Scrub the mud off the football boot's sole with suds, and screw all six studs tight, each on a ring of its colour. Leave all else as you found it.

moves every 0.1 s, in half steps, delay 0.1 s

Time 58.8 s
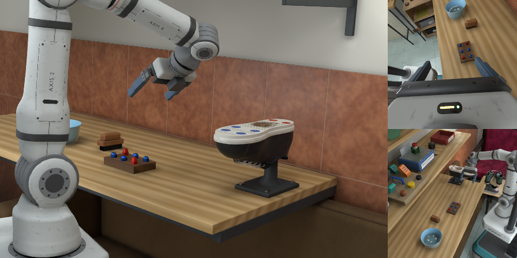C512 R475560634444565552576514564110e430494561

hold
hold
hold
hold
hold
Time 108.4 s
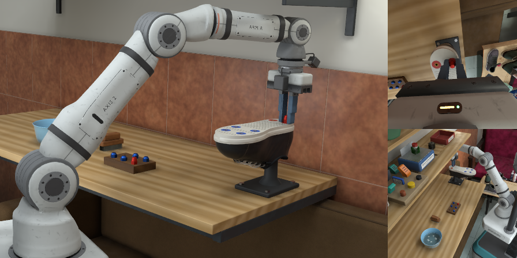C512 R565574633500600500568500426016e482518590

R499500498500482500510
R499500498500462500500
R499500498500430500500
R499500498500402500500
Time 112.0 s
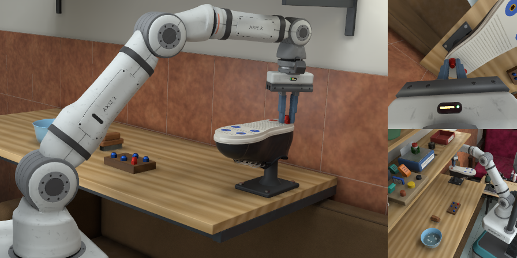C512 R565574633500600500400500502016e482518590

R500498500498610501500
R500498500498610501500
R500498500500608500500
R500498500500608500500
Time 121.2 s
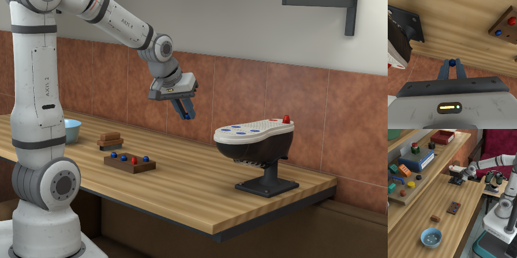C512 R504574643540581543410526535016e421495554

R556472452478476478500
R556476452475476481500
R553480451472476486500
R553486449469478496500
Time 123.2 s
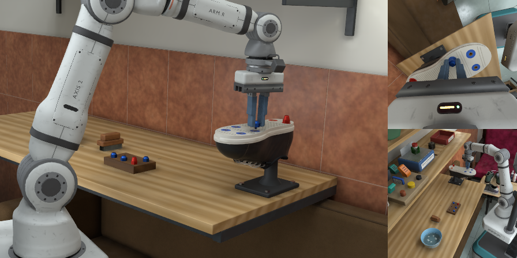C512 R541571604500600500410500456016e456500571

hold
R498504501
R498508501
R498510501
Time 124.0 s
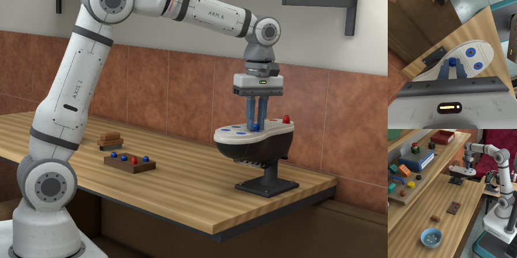C512 R541573604500600500401500484016e456500571

R500502500500608500500
R500502500500608500500
R500502500500608500500
R500502500500606500500
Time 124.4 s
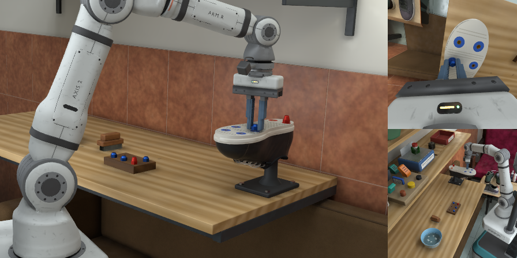C512 R541573604500600500419500559016e455500571

R500502500500606500500
R500502500498608501500
R500502500498608501500
R500502500500608500500
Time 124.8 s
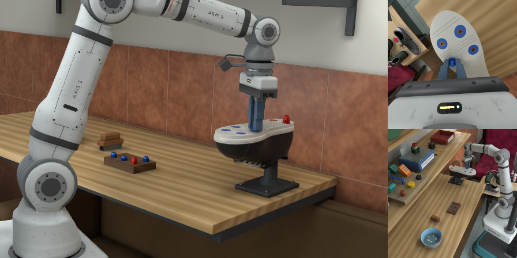C512 R541573604500600500483500599016e456500571

R500502500500608500500
R500502500500608500500
R500502500500608500500
R500502500500608500500
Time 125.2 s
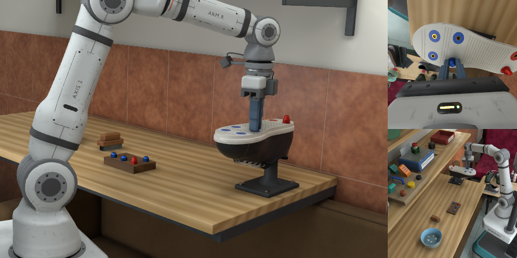C512 R541573604500600500558500582016e456500571

R499502498500608500500
R499502498500608500500
R499502498500608500500
R499502498500608500500
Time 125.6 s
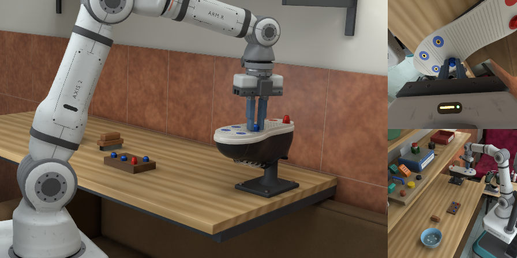C512 R541573604500600500599500517016e455500571

R500502500498608501500
R500502500498608501500
R500502500500604500500
R500502500500590500500
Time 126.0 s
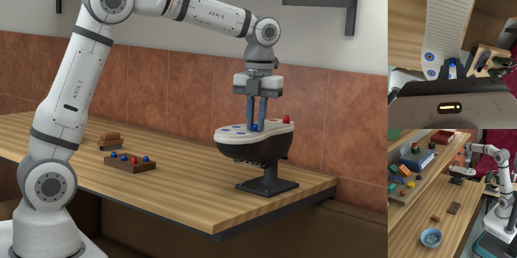C512 R541573604500600500582500443016e456500571

R500502500500570500500
R500502500500540500500
hold
R500502500500502500500
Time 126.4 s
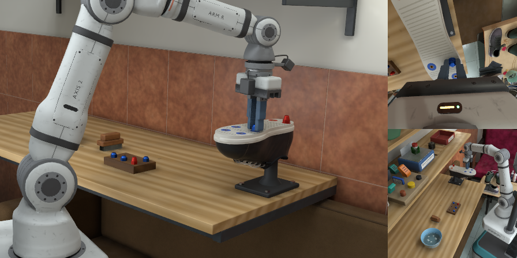C512 R541573604500600500559500419016e456500571

hold
R500502500500498500510
R500502500500484500500
R500500500500464500500
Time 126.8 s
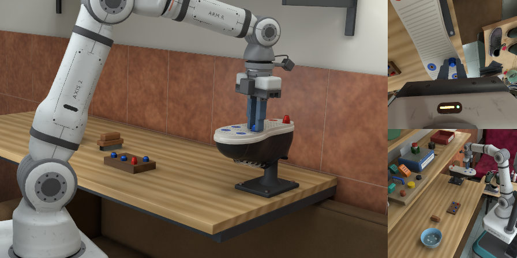C512 R541574604500600500562500422026e456500571

R500498500500430500500
R500498500500402500500
R500498500500388500500
R500498500500386500500
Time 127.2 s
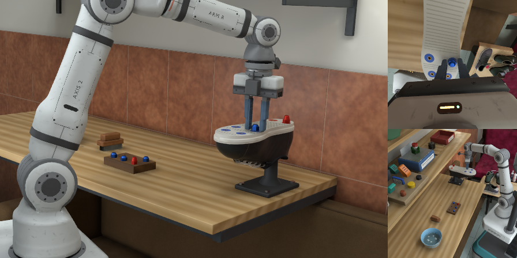C512 R541574604500600500597500474026e456500571

R499500498500386500500
R500500500501386502500
R500500500501384502500
R500500500500384500500
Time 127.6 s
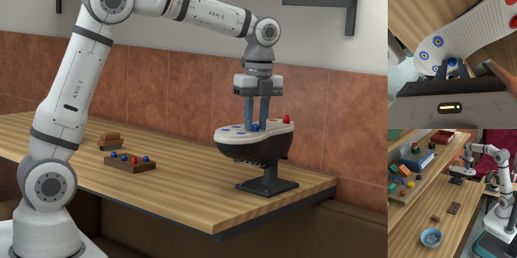C512 R541573604500600500584501554026e456500571

R500500500502386499500
R498498501502386499500
R500500500500386500500
R499500498500386500500
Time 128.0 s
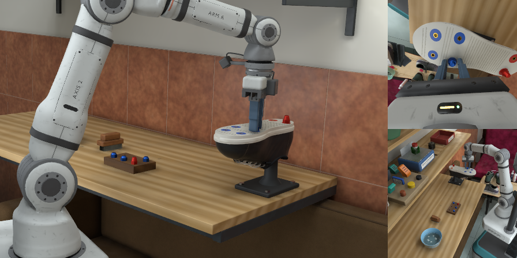C512 R541573604500600500516500599026e455500571

R500500500500386500500
R500500500500386500500
R500500500500384500500
R500500500500384500500
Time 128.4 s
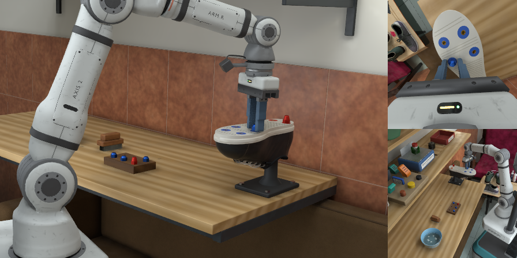C512 R541574604500600500438500578026e456500571

R500498500500386500500
R500498500500386500500
R500500500500386500500
R500500500500386500500
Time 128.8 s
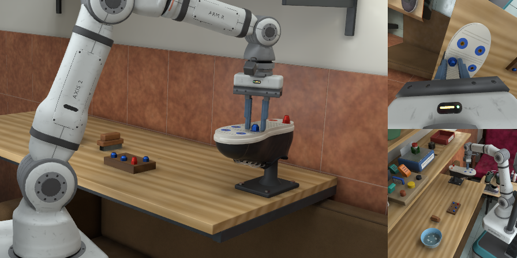C512 R541573604500600500400500506026e456500571

R500500500500386500500
R500500500500386500500
R500500500502386499500
R498500501502390499474
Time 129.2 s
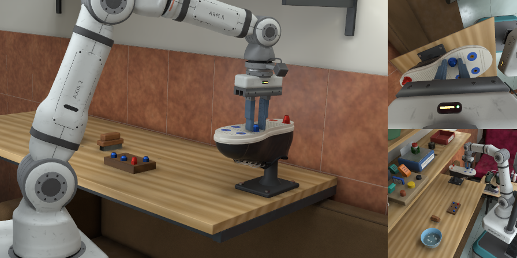C512 R541574604500600500428500431026e456500571

R499500498500422500500
R499500498500466500500
R500500500500530500500
R500500500500584500500
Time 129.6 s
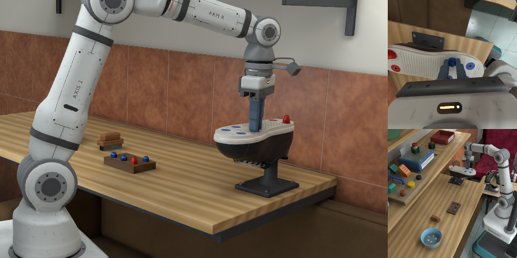C512 R541574604500600500448500415016e456500571

R500500500500610500500
R500500500500614500500
R500500500500614500500
R500500500500614500500
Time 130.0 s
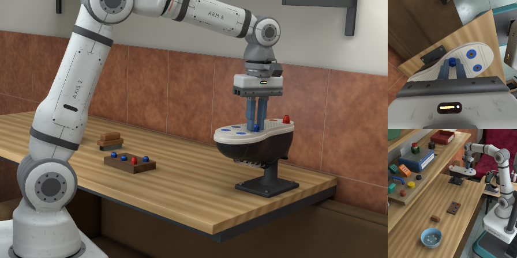C512 R541574604500600500402500479016e455500571

R500500500498614501500
R500500500498614501500
R500500500500614500500
R500500500500614500500
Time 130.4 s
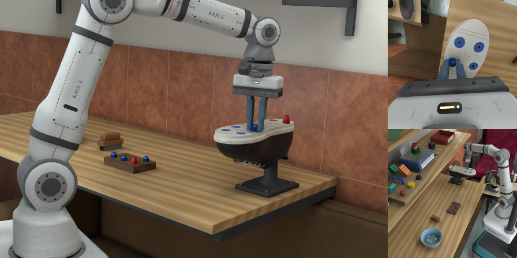C512 R541574604500600500419500558016e455500571

R500500500500614500500
R500500500500614500500
R500500500500614500500
R500500500500614500500
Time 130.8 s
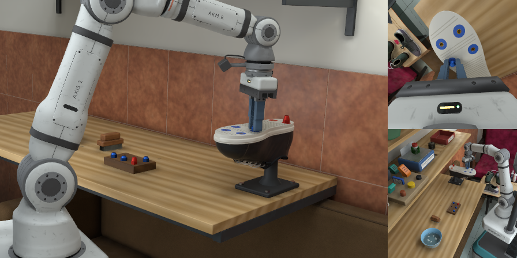C512 R541574604500600500488500599016e455500571

R500500500500614500500
R500500500500614500500
R500500500500614500500
R500500500500614500500
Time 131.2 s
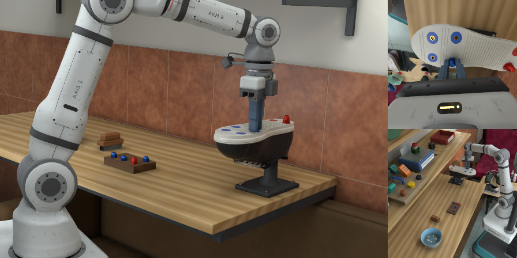C512 R541574604500600500565500576016e455500571

R500500500500614500500
R500500500500614500500
R500500500500614500500
R500500500500614500500
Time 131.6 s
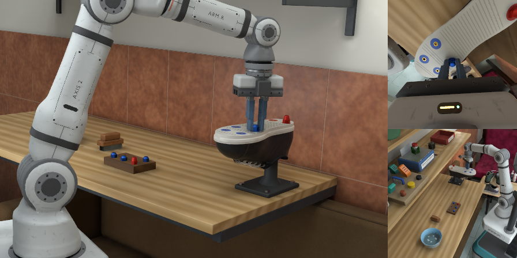C512 R541574604500600500600500503016e456500571

R500500500500614500500
R500500500498610501500
R500500500498596501500
R500500500500574500500
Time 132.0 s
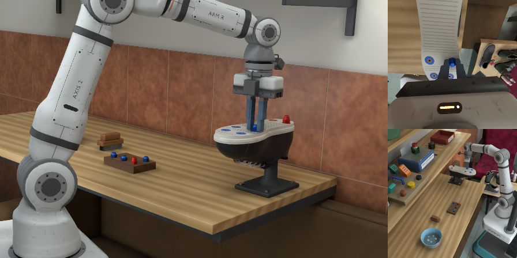C512 R541574604500600500573500432016e456500571

R500500500500542500500
R500500500500516500500
hold
hold
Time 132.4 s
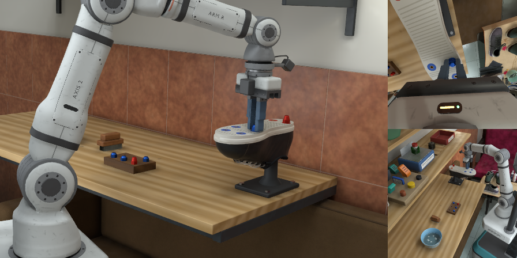C512 R541574604500600500559500419016e456500571

R500500500500484500510
R500500500500462500500
R500500500500430500500
R500500500500402500500
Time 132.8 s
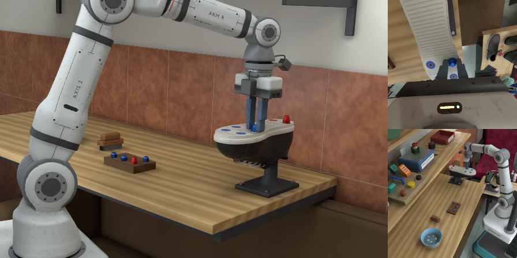C512 R541574604500600500579500438026e456500571

R500498500500388500500
R500498500500386500500
R499500498500386500500
R499500498501386502500
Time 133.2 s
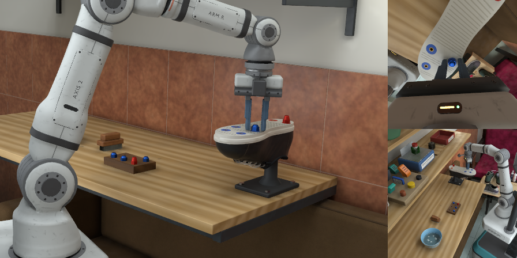C512 R541574604500600500599500516026e456500571

R500500500501386502500
R500500500500386500500
R500500500502384499500
R500498500500384500500
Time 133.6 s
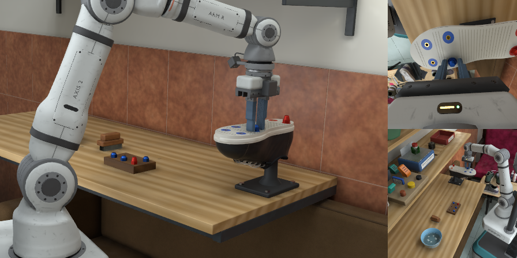C512 R541574604500600500555500584026e456500571

R500500500500386500500
R498500501500386500500
R500500500500386500500
R500500500500386500500
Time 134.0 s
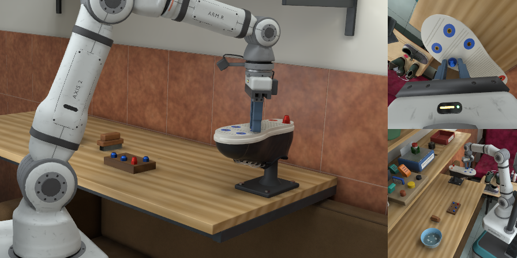C512 R541574604500600500475500597026e455500571

R500500500500386500500
R500498500500390500500
R500498500500416500500
R500500500500444500500
